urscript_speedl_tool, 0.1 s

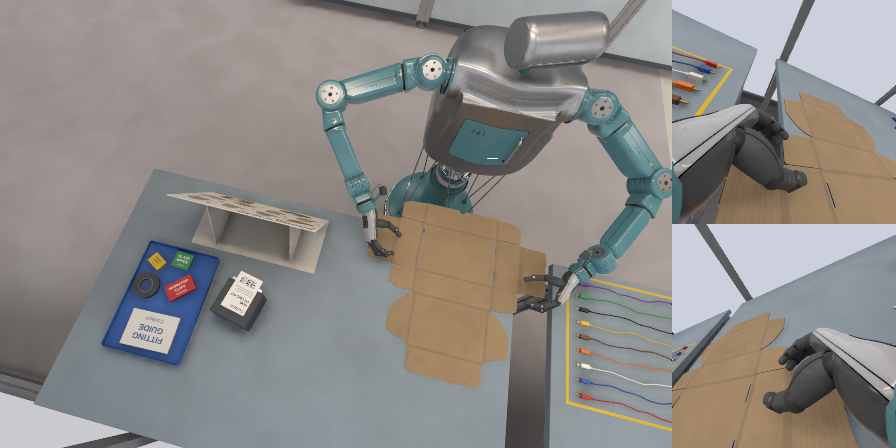R 222 1143 428, 83 46 -30, -43 21 -88, 49, tips 15 16 124, 21 79 125, 4 80 125. L 637 1151 275, -88 44 15, 6 -21 98, 56, tips 15 -11 125, 21 -82 125, 4 -83 125. Base. Camera 2056, 3 92 40, 100 -3 0

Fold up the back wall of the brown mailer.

speedl(in_tool([0.026, -0.046, 0.038, -0.08, 0.04, -0.09]), a=5) # right
rq_move(113) # right
set_thumb([-0.005, -0.072, 0.009]) # right
set_index([0.000, 0.044, 0.005]) # right
set_middle([0.000, 0.029, 0.004]) # right
speedl(in_tool([0.010, -0.060, -0.004, 0.07, 0.09, -0.06]), a=5) # left
rq_move(134) # left
set_thumb([0.000, 0.000, 0.000]) # left
set_index([0.000, 0.000, 0.000]) # left
set_middle([0.000, 0.000, 0.000]) # left
set_base([0.000, 0.000, 0.00])
